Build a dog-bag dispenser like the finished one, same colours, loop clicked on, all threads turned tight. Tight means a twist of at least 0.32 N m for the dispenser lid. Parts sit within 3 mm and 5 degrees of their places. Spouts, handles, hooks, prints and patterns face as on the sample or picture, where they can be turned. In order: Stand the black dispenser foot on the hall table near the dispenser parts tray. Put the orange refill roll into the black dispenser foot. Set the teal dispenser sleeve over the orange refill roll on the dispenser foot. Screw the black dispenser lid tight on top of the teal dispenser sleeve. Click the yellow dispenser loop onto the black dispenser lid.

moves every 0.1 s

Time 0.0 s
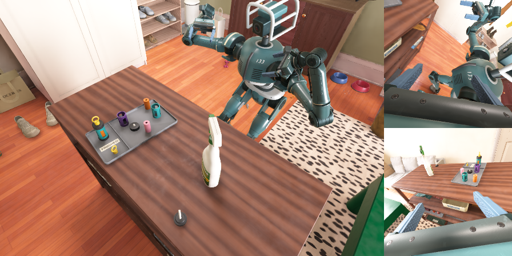C548 R510637537476536410403499525110e494676623 L590639474445555563551463577110e649677425

hold
R500498500 L500498500
R500494500e500494500 L500494500e500494500
R500488500e500488501 L500488500e501488500
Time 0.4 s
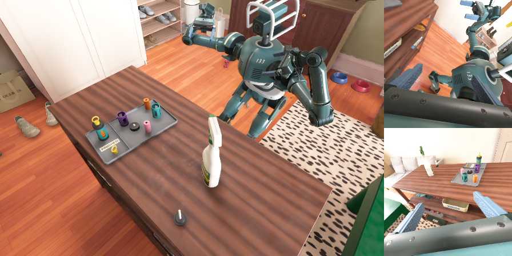C548 R510635537476536410403499525110e494675622 L590637474445555563551463577110e649676425

R500482500e500483499 L500482500e499483500
R500478500e499479498 L500478500e498479500
R500474500e499474497 L500473500e497474499
R500475500e499476499 L500475500e499476500
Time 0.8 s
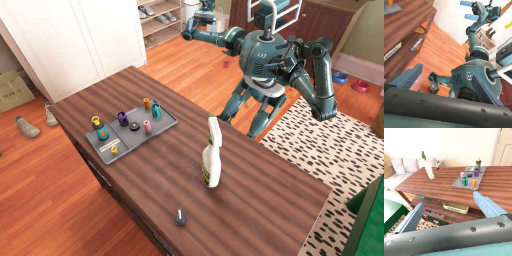C548 R510625537476536410403498525110e493666622 L590627474445555563551463577110e648666425

R500477500e500477499 L500478500e500478500
R500479500e500478501 L500479500e501479500
R500480500e500480501 L500480500e501480500
R500482500e500482500 L500482500e500482500
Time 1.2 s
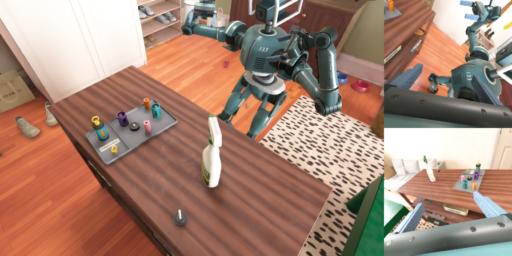C548 R510616537476536410403499525110e493657622 L590618474445555563551463577110e648657425

R500482500e500482499 L500482500e500482500
R500482500e500482500 L500481500e500482500
R500482500e500482501 L500482500e501482500
R500482500e500482501 L500483500e501483500
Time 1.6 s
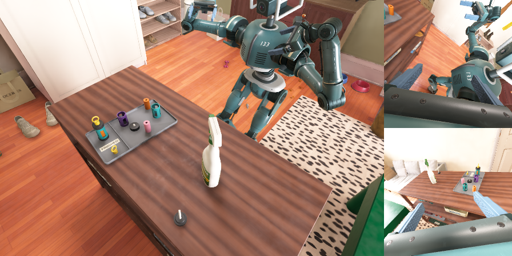C548 R510608537476536410403499525110e493649621 L590610474445555563551463577110e648649425

R500483500e500483500 L500484500e500483500
R500484500e500484500 L500484500e500484500
R500484500e500484500 L500484500e500484500
R500484500e500484500 L500483500e500484500
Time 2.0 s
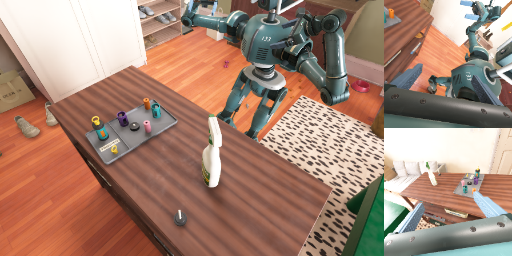C548 R510601537476536410403499525110e493642621 L590603474445555563551463577110e648642425

R500484500e500484500 L500484500e500484500
R500484500e500484500 L500484500e500484500
R500485500e500484500 L500485500e500485500
R500485500e500485501 L500485500e501484500
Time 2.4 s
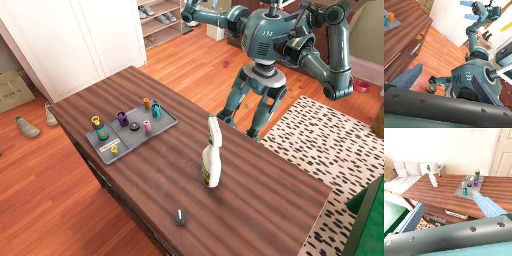C548 R510595537476536410403499525110e493635621 L590596474445555563551463577110e648635425

R500488500e501487503 L500488500e502488501
Re503491504 Le504492501
hold
R500500500
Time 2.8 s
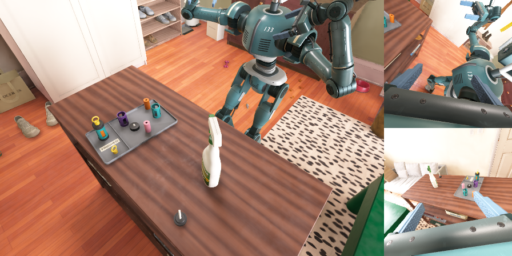C548 R510592537476536410403498525110e494631623 L590594474445555563551463577110e650632425

hold
hold
hold
B502501504
B507503512
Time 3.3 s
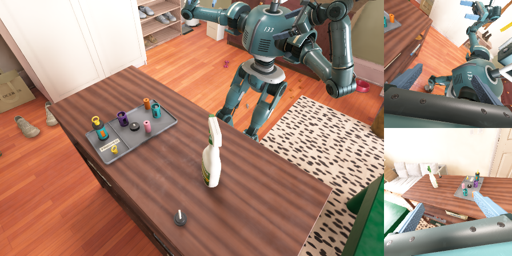C548 R510592536476536410403498525110e493631622 L591594474445555563551463578110e650632425

B513507524
L499500498 B520510536
B526513546
B531516555
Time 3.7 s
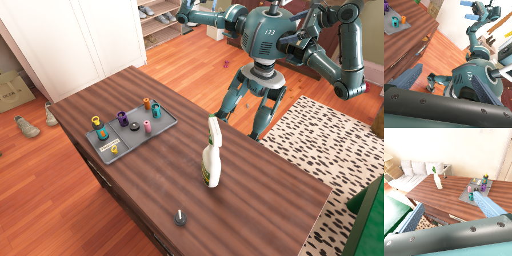C548 R508592519485536408401498515110e484631602 L595594464439555557543463582110e659632422

B535519563
B538521570
B540522575
B542523577
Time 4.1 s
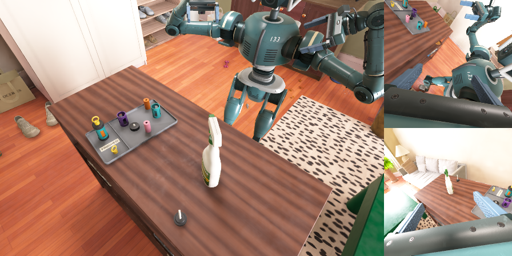C548 R511592481504536407400499495110e471631559 L607594446428555543526463589110e678632417

B543524579
B543524580
B541523578
B540522574
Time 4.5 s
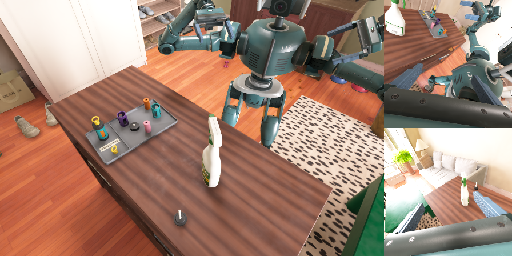C548 R524592440526536410404499471110e466631506 L626594428420555525504463593110e702632417

B537520567
B533518561
B528515553
B523512543
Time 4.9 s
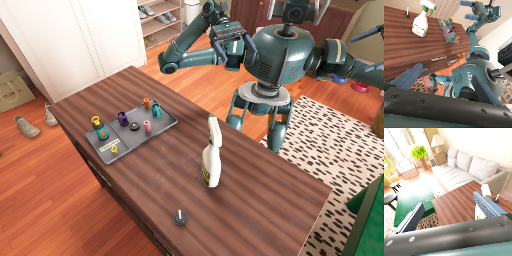C548 R541592411542536417411499454110e472631465 L643594417417555510487463592110e720632421

B519509534
B513506522
B506503511
hold
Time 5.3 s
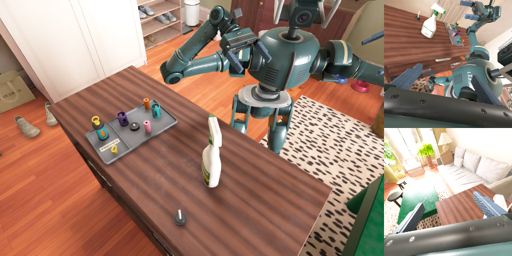C548 R550592400548536420415499448110e476631449 L651594414416555504480463591110e726632423

hold
hold
hold
hold
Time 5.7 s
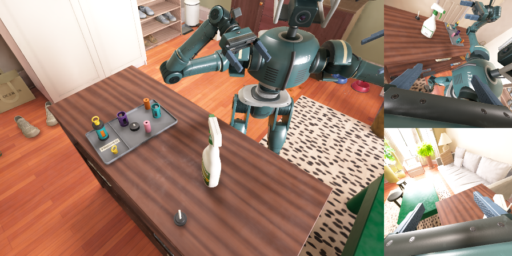C548 R549592401548536420415499448110e476631449 L650594415416555504480463591110e726632423

hold
hold
hold
R490502491501501500497
R479505482502502501491
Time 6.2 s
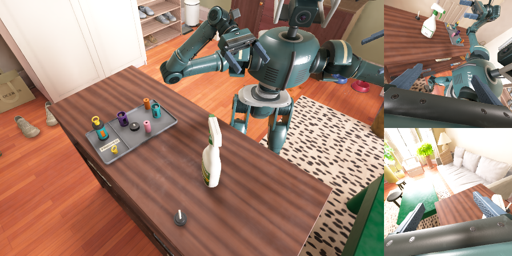C548 R546593398547537420414499449104e476632450 L651594415416555504480463591110e726632423

R468508473503504501500
R462510467504505501493
R460511464504505501500
R460513464504505502493
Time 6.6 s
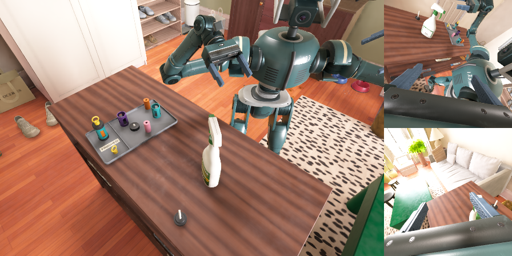C548 R530597384542542419411500454090e475636454 L650594415416555504480463591110e726632423

R461514464504505502500
R462515463505506502493
R463518462505506502500
R464519463505506502493
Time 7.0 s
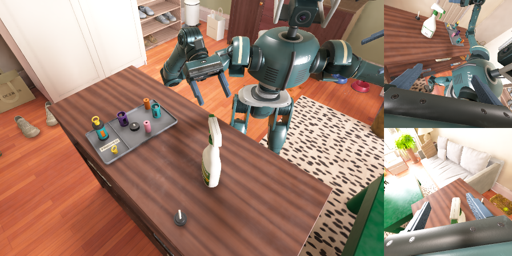C548 R514604368534549420408501461076e476638452 L650594415416555504480463591110e726632423

R466521463505506501500
R468522463505506501495
R470526462504505502500
R472528462503505502495
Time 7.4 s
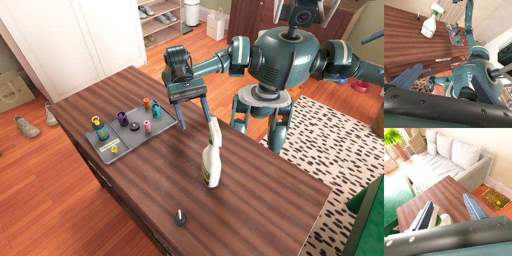C548 R500615353527555421405502468064e478639446 L650594415416555504480463591110e726632423

R476531464503505502500
R480533464503504501494
R485538465504504501500
R489541466504505502494
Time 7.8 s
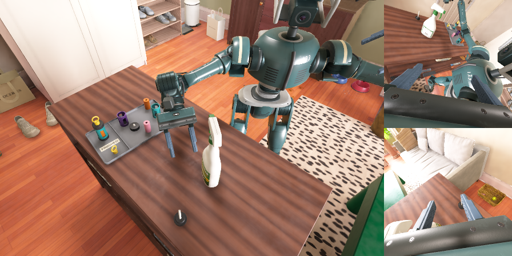C548 R492630337522560423403502474053e482642440 L650594415416555504480463591110e726632423

R492542468503505502500
R494543468503505501494
R495543469504505501500
R495543470504505502494
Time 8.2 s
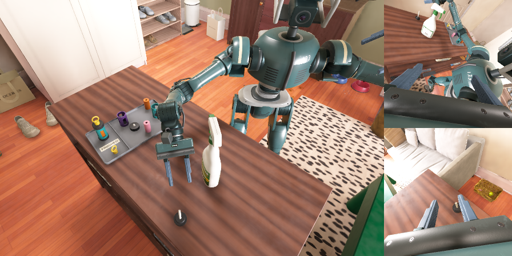C548 R489649324515565426402501481041e488646432 L650594415416555504480463591110e726632423

R495544472504505502500
R496544476503504502497
R497538485503503501500
R498528494502503501500
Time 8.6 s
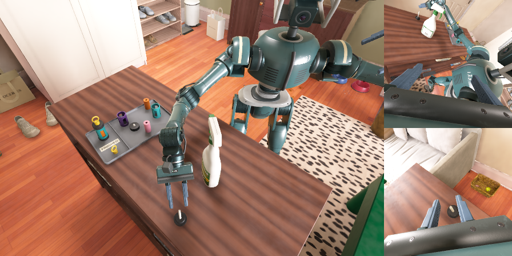C548 R487666315510569429401500486036e494649426 L650594415416555504480463591110e726632423

R499515499
R500505500500501500500
hold
hold
hold
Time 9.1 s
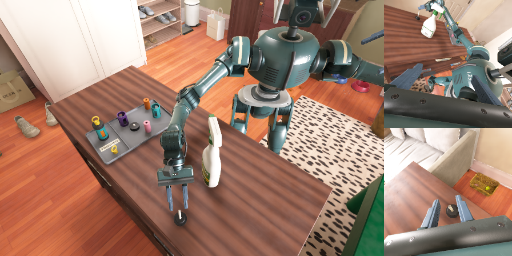C548 R487669315509569429401500488036e494650426 L650594415416555504480463591110e726632423

R501511500
R502523499500500500492
R502529497
R501526495500500500491
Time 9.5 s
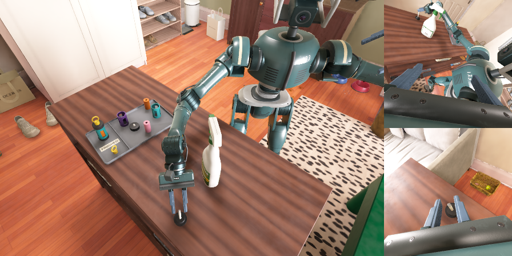C548 R487677315509569429401500488028e495653426 L650594415416555504480463591110e726632423

R501523495
R501518496
R501510498
R500504499
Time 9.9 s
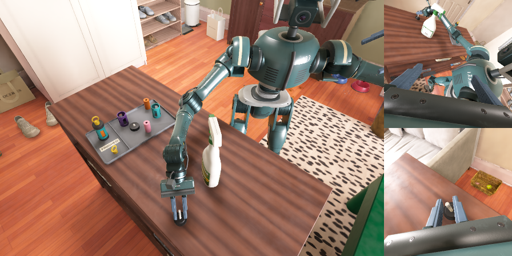C548 R488684313509569429401500488022e497656425 L650594415416555504480463591110e726632423

hold
R500499500500500500478
hold
hold
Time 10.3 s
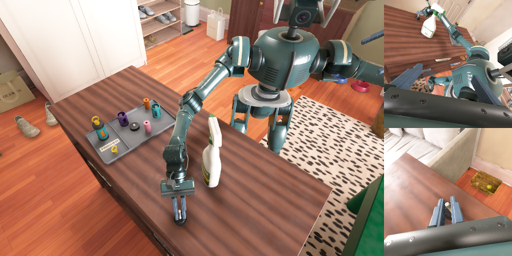C548 R488684313509569429401500488009e497655425 L650594415416555504480463591110e726632423

hold
hold
hold
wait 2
R500490500
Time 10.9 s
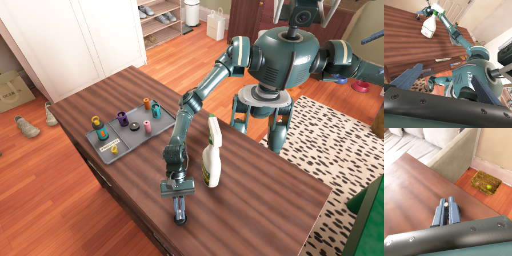C548 R488684313509570429401500488006e497655425 L650594415416555504480463591110e726632423

R500479502
R499469508e493494504
R498465515
R496464523
